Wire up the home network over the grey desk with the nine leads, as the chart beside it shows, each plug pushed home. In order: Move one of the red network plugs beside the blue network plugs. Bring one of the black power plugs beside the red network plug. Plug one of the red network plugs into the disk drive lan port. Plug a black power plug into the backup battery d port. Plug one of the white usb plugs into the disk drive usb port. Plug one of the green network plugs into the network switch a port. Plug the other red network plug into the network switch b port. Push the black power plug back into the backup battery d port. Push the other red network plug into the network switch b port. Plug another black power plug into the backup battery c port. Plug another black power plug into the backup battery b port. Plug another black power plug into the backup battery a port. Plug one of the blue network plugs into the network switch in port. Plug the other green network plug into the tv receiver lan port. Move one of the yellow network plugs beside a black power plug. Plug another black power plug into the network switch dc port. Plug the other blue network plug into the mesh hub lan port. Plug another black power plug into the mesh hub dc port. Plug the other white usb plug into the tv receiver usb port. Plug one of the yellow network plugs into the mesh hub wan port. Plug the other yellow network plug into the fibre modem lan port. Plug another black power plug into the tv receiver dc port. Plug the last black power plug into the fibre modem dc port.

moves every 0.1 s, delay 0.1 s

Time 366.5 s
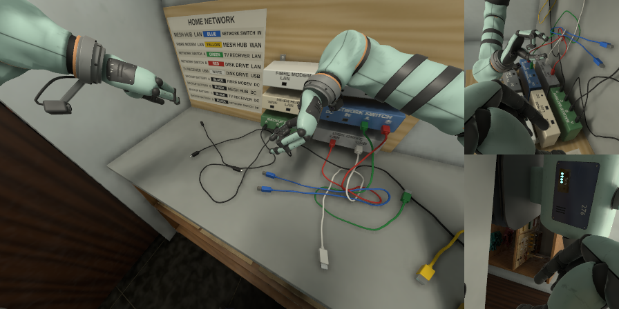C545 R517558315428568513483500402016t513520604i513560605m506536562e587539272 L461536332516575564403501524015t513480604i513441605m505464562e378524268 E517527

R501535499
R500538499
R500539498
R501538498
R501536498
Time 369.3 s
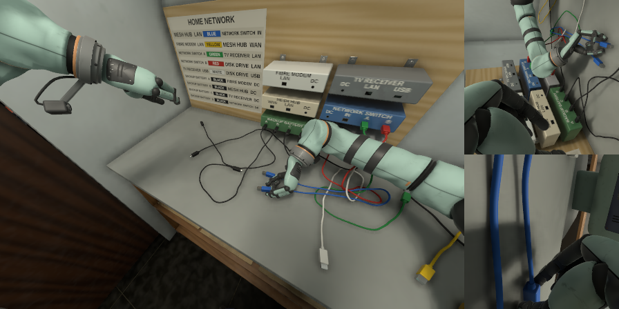C545 R518601315428568513483500402009t513524605i513554605m506536562e588562271 L461536332516575564403501524015t513480604i513441605m505464562e377524268 E517527

Rt499505500i500495500
Rt499505500i500494500
R500497498t500502500i500498500
R500489498t501505498i501495498
R501480499501501500500t501509496i501491496m500500498
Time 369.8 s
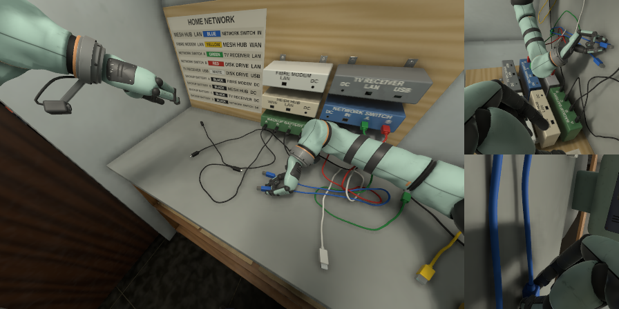C545 R518601314428568513483500402002t512528605i513550606m506536562e588562271 L461536332516575564403501524015t513480604i513441605m505464562e377524268 E517527

R504473499503507497500t501512496i502489496m500500497
R507470499506513494500
R510472500508520491500i502489496m500500497
R512476501510525488500
R513477502510526486500m500500497
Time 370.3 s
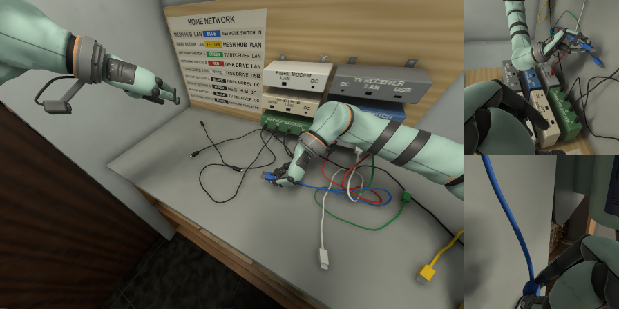C545 R521588316439573532464511407001t513529604i513549605m506536559e597554266 L461536332517575564403501524015t513480604i513441605m505464562e377524268 E517527

R513477502510525485500
R513479502510524485500
R513480502509524484500m500500497
R514481502508524483500
R515481503508524482500
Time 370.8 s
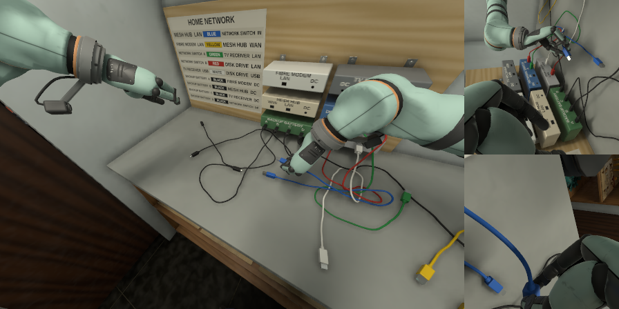C545 R529577319486574566434543438001t513529604i514549605m506536555e605539260 L461536332517575564403501524015t513480604i513441605m505464562e377524268 E517527

R516482503508523481500
R516483503507522481500t502511496m500501499
R517483503505521480500
R517484503504521480500
R517485504504520479500
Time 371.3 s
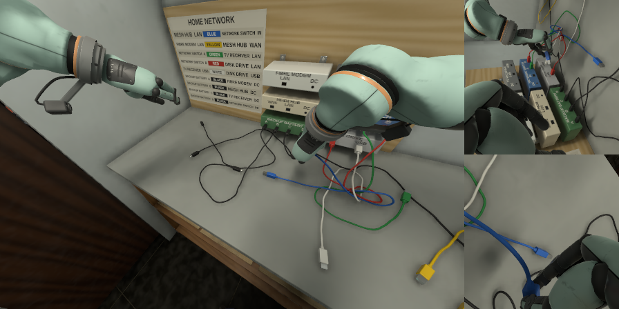C545 R540567322541559570436573476001t513529604i514549605m506537553e597521261 L461536332516575564403501524015t513480604i513441605m505464562e377524268 E517527

R518487505503519478500
R519491505502519478500
R521494505501518478500
R522498506500517478500
R522501507499516478500
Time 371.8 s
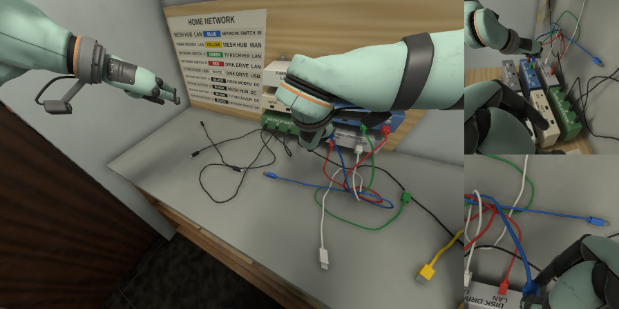C545 R552561325581529550467594499001t513529604i514549605m506537553e581509265 L461536332516575564403501524015t513480604i513441605m505464562e378524268 E517527

R522504510498514480500
R521508512497512483500
R517512513498507490500
R512514513499502496500
R509513511
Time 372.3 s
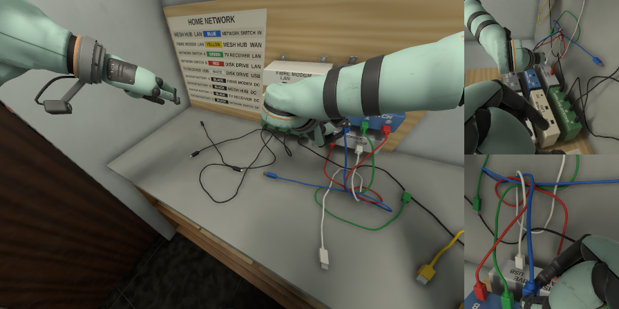C545 R564563331596501529499600501001t513529604i514549605m506537553e567511270 L461536332516575564403501524015t513480604i513441605m505464562e378524268 E517527

R507510508
R504505504
hold
hold
hold
